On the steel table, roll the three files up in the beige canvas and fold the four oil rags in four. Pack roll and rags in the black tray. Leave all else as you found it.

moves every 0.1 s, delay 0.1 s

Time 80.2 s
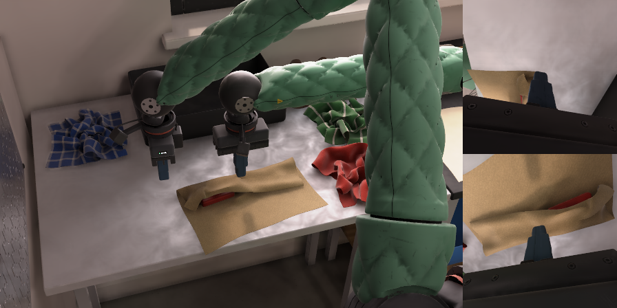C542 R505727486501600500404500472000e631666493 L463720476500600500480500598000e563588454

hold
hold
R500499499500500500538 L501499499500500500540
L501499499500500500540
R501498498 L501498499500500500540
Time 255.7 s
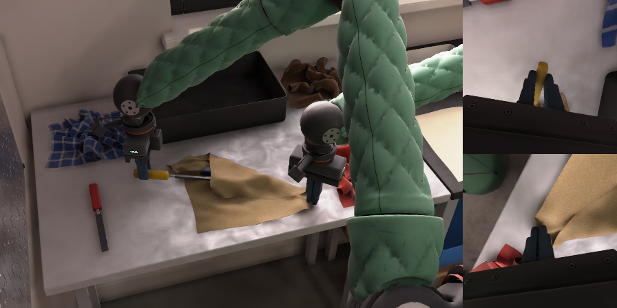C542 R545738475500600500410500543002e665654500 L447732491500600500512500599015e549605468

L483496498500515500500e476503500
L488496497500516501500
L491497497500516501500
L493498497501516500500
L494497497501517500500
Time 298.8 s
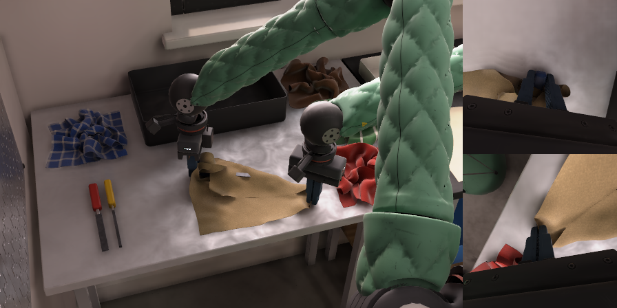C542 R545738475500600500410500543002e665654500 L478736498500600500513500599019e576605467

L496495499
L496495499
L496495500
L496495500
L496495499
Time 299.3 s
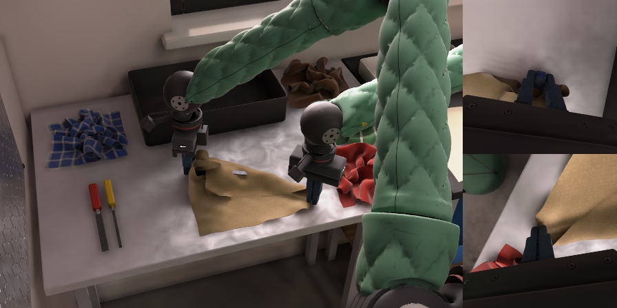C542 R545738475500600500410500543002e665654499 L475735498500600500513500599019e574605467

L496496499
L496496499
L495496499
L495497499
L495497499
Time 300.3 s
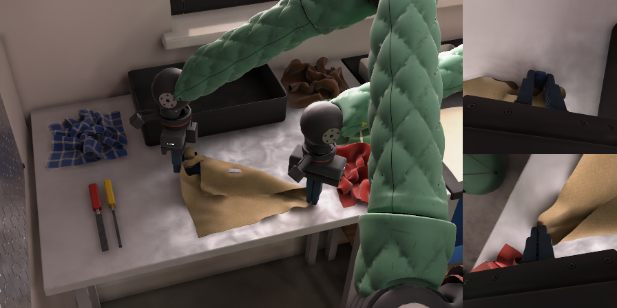C542 R545738475500600500410500543002e665654500 L469733498500600500513500599019e570605468

L495497499
L495498499
L495498499500501501500
L495497499
L495497500
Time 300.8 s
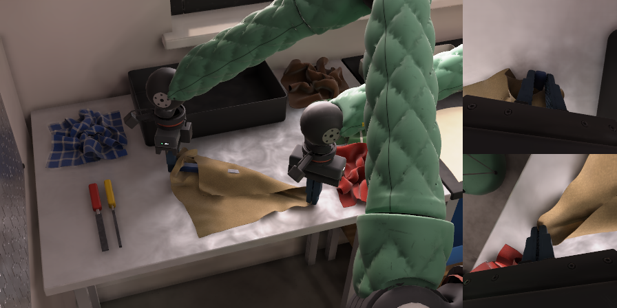C542 R545738475500600500410500543002e665654500 L466733498500600500514500599019e568606468

L495497500
L495497500500500500500
L494497499
L494497499
L494497499
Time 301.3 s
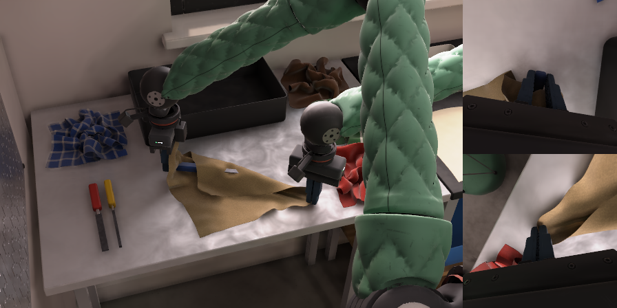C542 R545738475500600501410500543002e665654500 L463732498500600500515500599019e565606469

L495497500
L495497500e490506505
L495497499
L494497499
L494497500500501501500
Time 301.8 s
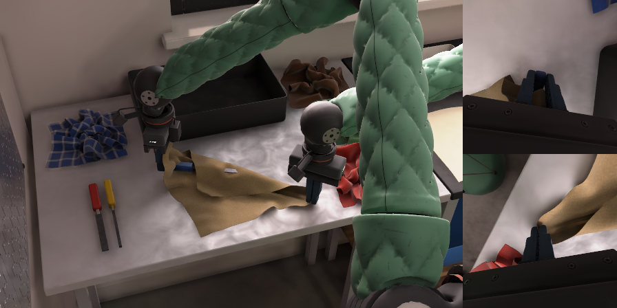C542 R545738475500600501410499543002e665654500 L460732498500600500514500599019e562606469

L494497500
L494497500
L494497500
L494497499
L494497499
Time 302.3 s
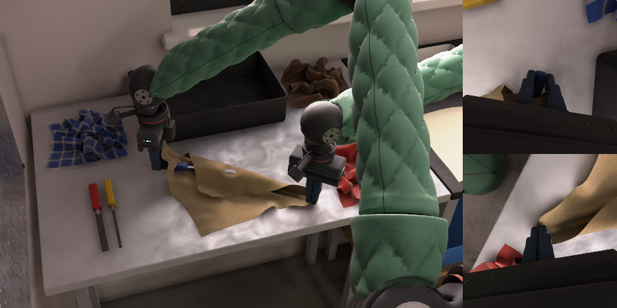C542 R545738475500600501410499543002e665654500 L457732499500600499516501599019e559606469

L494497500
L494496500501500501500
L494496500
L495496500
L497497500500500500500
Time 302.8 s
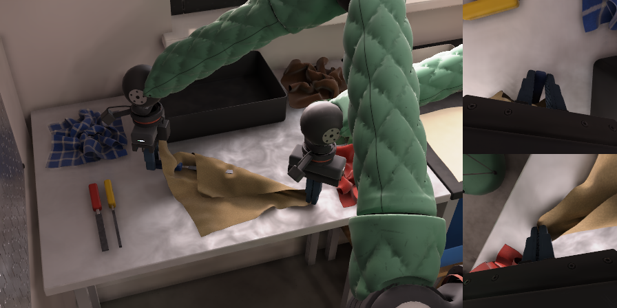C542 R545738475500600501410499543002e665654500 L454731499500600500516500599019e557606469

hold
hold
hold
hold
hold
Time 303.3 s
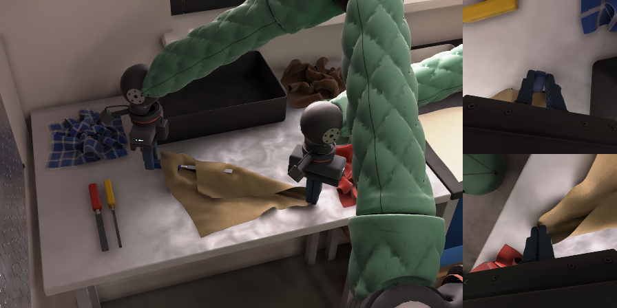C542 R545738475500600501410499543002e665654500 L454731499500600500516500599019e557607469

hold
hold
hold
hold
hold
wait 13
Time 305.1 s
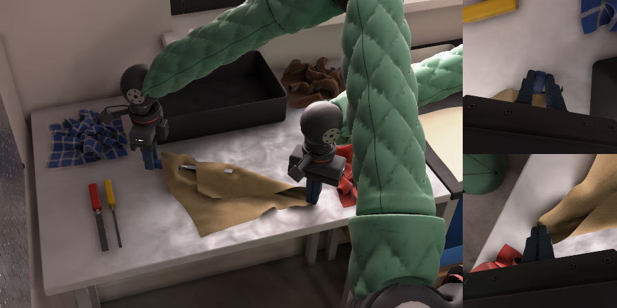C542 R545738475500600501410499543002e665654500 L454731499500600500516500599019e557607469

hold
hold
hold
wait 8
L499497499
L497497499
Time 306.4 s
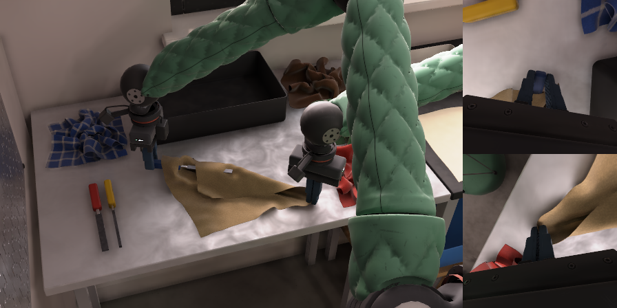C542 R545738475500600501410499543002e665654500 L454731499500600500516500599019e557607469

L495497499
L494497499
L493497499
L493497499
L494497499
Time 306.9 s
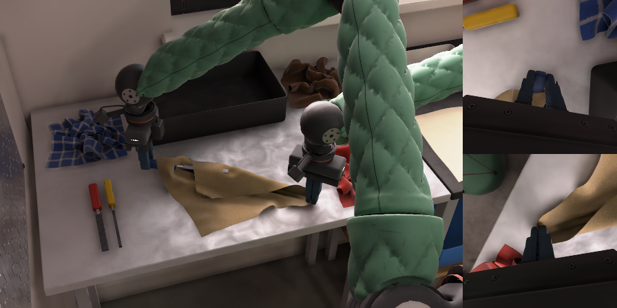C542 R545738475499600501410499543002e665654500 L451731499501600499516500599019e554607470

L494497500
L493497500
L493497500501499501500
L493497500
L492496499
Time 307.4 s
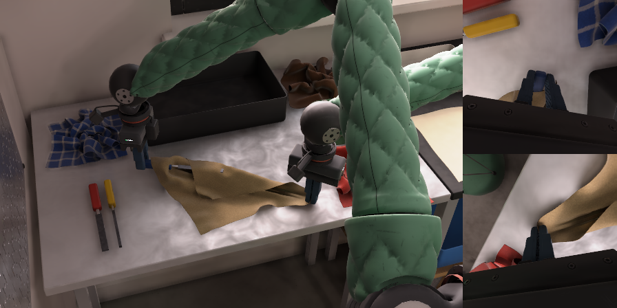C542 R545738475500600501410499543002e665654500 L448731499501600500516500599019e552608470

L494497499
L496498499
L496498499
L495497499
L495497499
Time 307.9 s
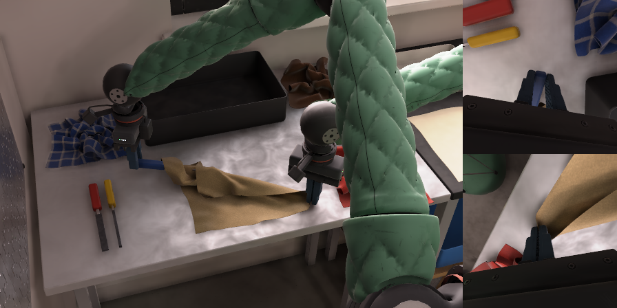C542 R545738475500600500410500543002e665654500 L444731499500600500515500599019e549608470

L495497499
L495497499
L495497499500499500500
L496498499
L496498499
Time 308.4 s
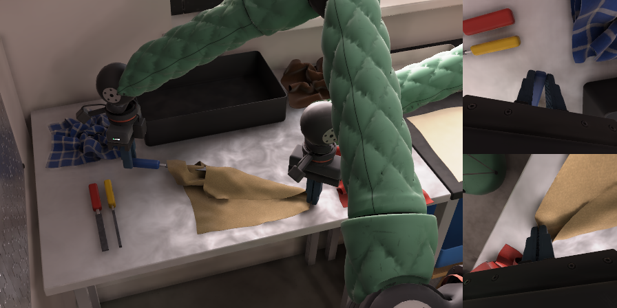C542 R545738475500600500410500543002e665654500 L441730499500600500515500599019e547609471

L495497499
L495497500
L495497500
L496497499
L496497499e491508504
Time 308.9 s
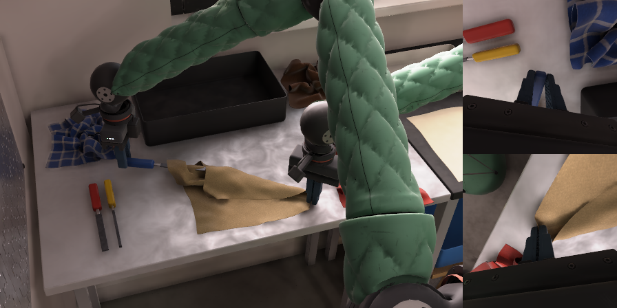C542 R545738475500600500410500543002e665654500 L438730499500600500515500599019e544610471

L495498499e491508504
L495498499e491509504
L495498499e492510505
L495497499e492510505
L496497499e492510505
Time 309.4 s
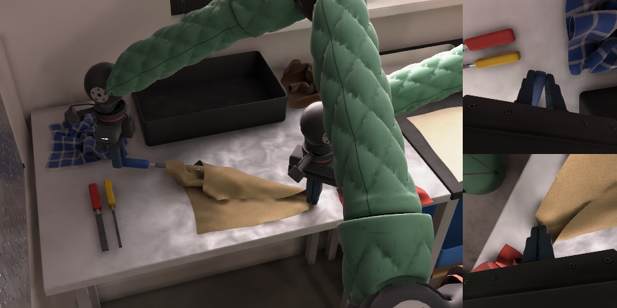C542 R545738475500600500410500543002e665654500 L435730499500600500515500599019e541610470

L496497499e492510505
L495497499500499501500e492510506
L495497499e492510506
L495497499
L495498499
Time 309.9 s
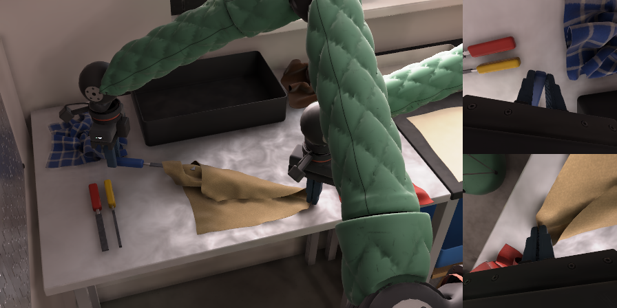C542 R545738475500600500410500543002e665654500 L432730499499600500514500599019e539610471

L495498499
L495497499
L495497499
L496497499
L496497499
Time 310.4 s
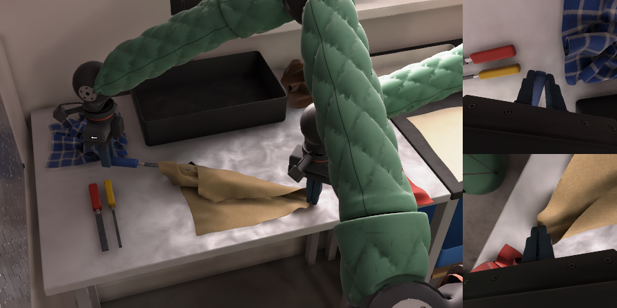C542 R545738475500600500410500543002e665654500 L429729499499600500514500599019e537611471

L495497499
L495498499
L495498499
L495498499500499500500
L496497499
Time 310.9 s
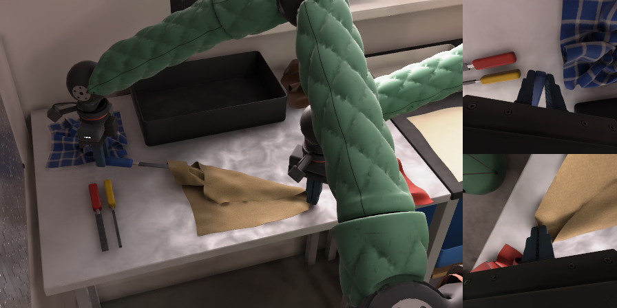C542 R545738475500600500410500543002e665654500 L426729499500600500513500599019e534612471

L496497499
L495497499
L495497499
L495497500
L495497500
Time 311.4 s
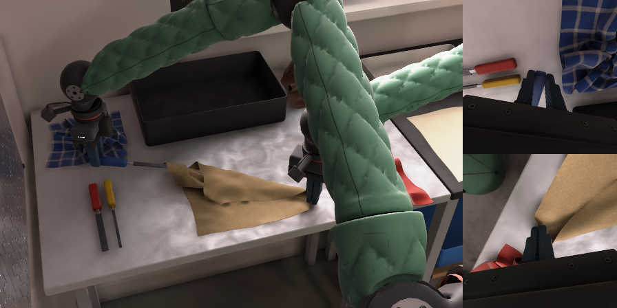C542 R545738475500600500410500543002e665654500 L423729499500600500513500599019e532613471

L496498499
L496497498
L495497498
L496497499
hold
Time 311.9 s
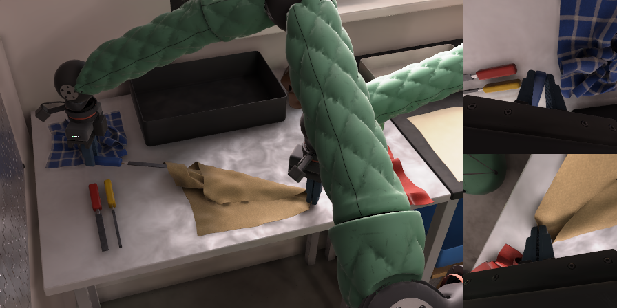C542 R545738475500600500410500543002e665654500 L420729499500600500513500599019e529614471

hold
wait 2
L499497499500503500500
L497497498500507500500
L495497498500511500500
L495497498501515500500
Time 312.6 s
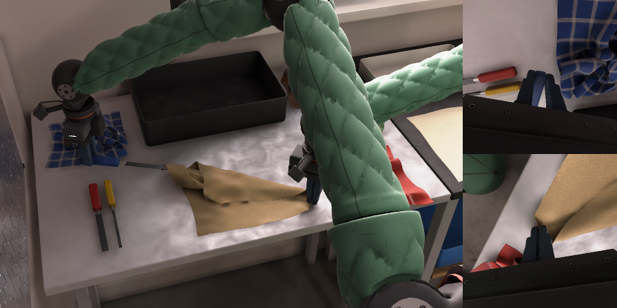C542 R545738475500600500410500543002e665654500 L418729499500600500520500598019e527613470

L497497497501516499500
L501497496500515500500
L505497495500516500500e492499496
L508497495500516500500e493497495
L509498494500516500500
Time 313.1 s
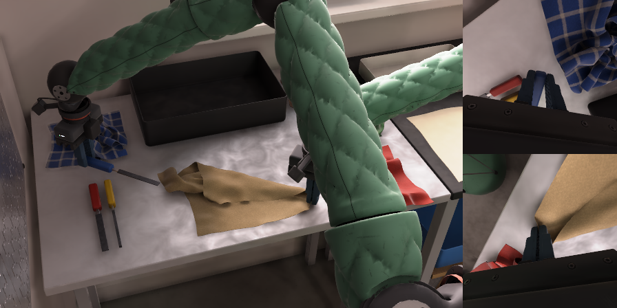C542 R545738475500600500410500543002e665654500 L418728498500600500547500588019e524608465

L510498495500516500500
L511498494500516500500
L511498494500515500500
L511498494500515500500
L513498494500516500500
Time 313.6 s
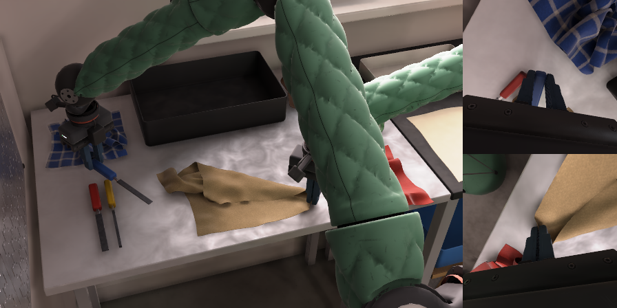C542 R545738475500600500410500543002e665654500 L423728495500600500571500571019e525602461

L514499494500516500500
L515499494500516500500
L517500494500516500500
L519500494500516500500
L519501494500515500500
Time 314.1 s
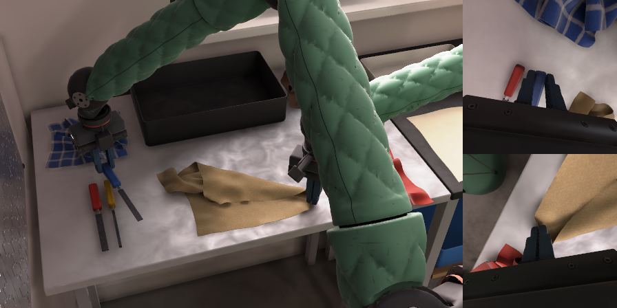C542 R545738475500600500410500543002e665654500 L431729492500600500588500547019e526596456

L519503494500515500500
L515509495500511500500
L509516496500506500500
L504516498
L502511499
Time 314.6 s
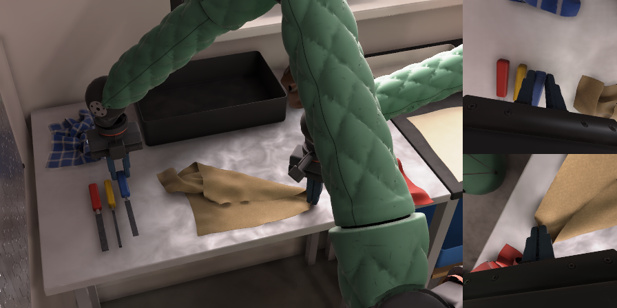C542 R545738475500600500410500543002e665654500 L437735490500600500596500528019e525595454

L501504499
hold
hold
hold
hold
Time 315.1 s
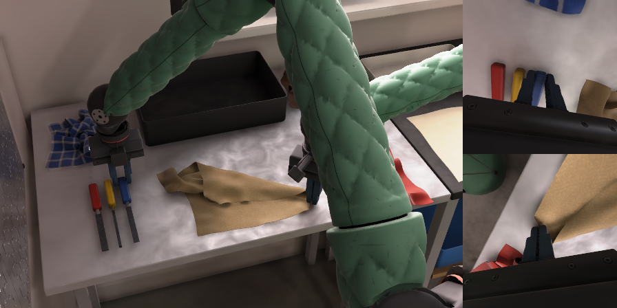C542 R545738475500600500410500543002e665654500 L438737490500600500596500529019e525595455

L501498499500500500510
L501498499500500500506
hold
hold
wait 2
L501488499500499500500
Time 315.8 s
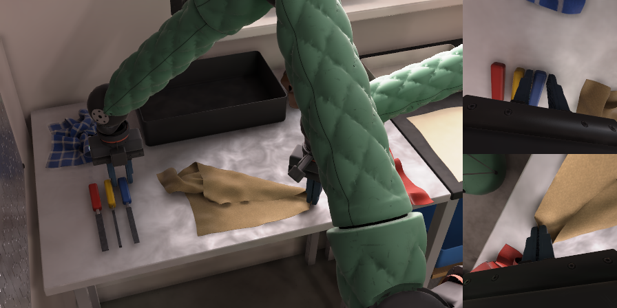C542 R545738475500600500410500543002e665654500 L438737490500600500596500529025e525595455

L503477498500498500500
L511469492501494500500
L521470485500489500500
L529477479500486500500e529490498
L534487476500485500500e529492499
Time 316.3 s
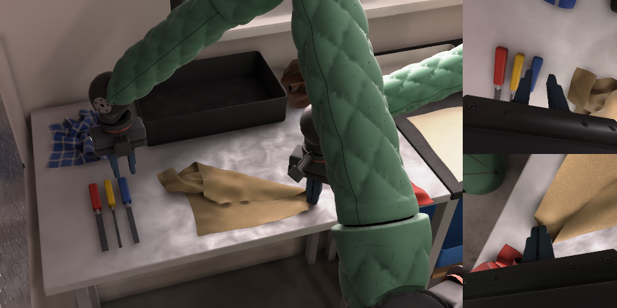C542 R545738475500600500410500543002e665654500 L443726486500600500592500540025e537587450

L536493473500484500500e529494500
L538496471499484500500
L538498471500485499500
L538501471500486499500
L537504470500487499500
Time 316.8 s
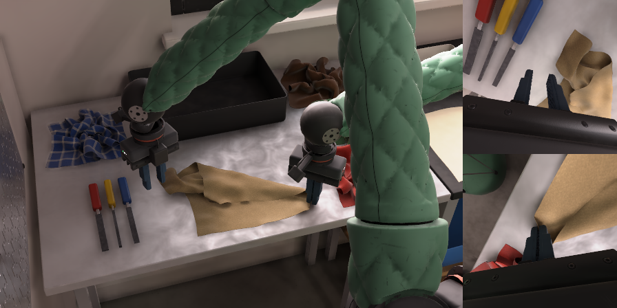C542 R545738475500600500410500543002e665654500 L462724472500600501577499564025e553581446

L537506470500488499500
L537507470501488499500
L535508471501489499500
L527514476500492499500
L519519484500495499500
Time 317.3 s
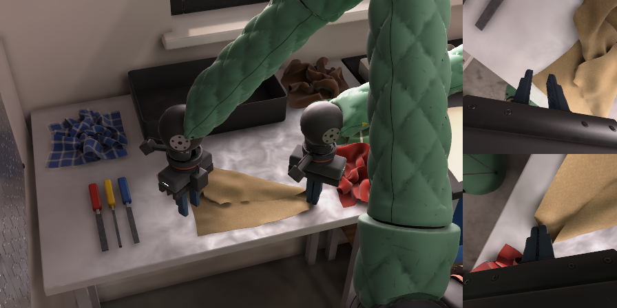C542 R545738475500600500410500543002e665654500 L481729456501600502561497579025e561577441

L510519493500497500500
L504516497
L501508499
hold
hold
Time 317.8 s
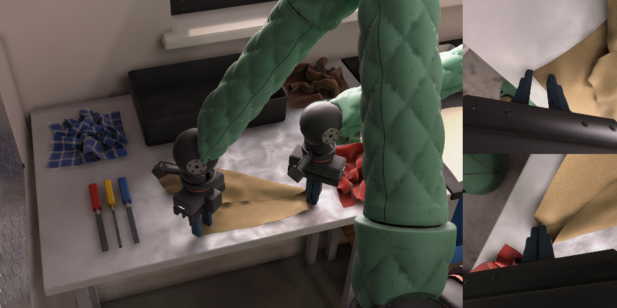C542 R545738475500600500410500543002e665654500 L484737454502600502558497581025e557578443

hold
hold
hold
L501501499500500500511
L501503499
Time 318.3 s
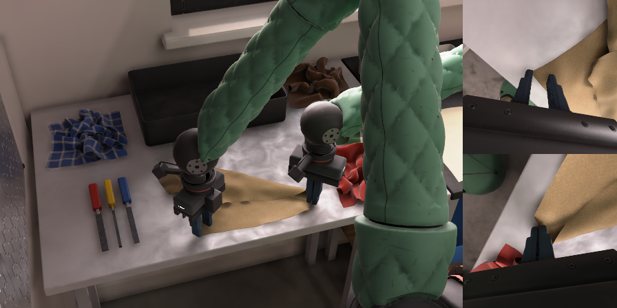C542 R545738475500600500410500543002e665654500 L485737454502600502558497581025e557578443

L501502499
hold
hold
L501499499
L501501499
hold
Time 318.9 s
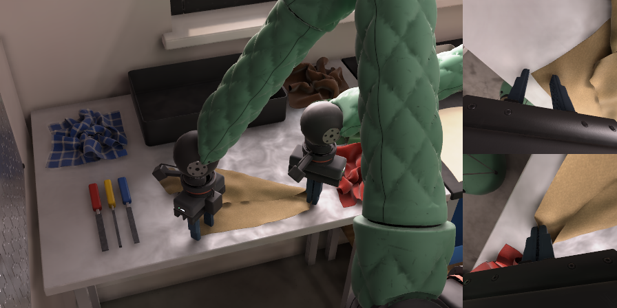C542 R545738475500600500410500543002e665654500 L485738454501600502558497581036e555579444

hold
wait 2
L501499499
L500500499
L500501500
L501501500
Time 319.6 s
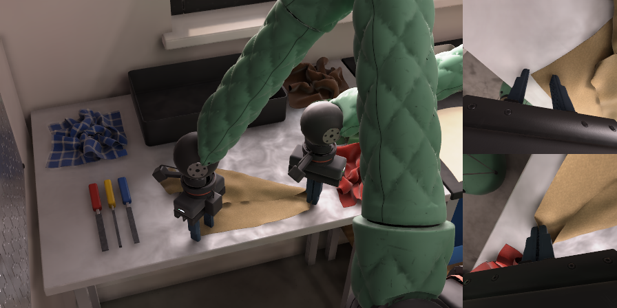C542 R545738475500600500410500543002e665654500 L484739454502600502558497581036e555579444

hold
hold
hold
L501501500500500500493
L502501501
L503500502
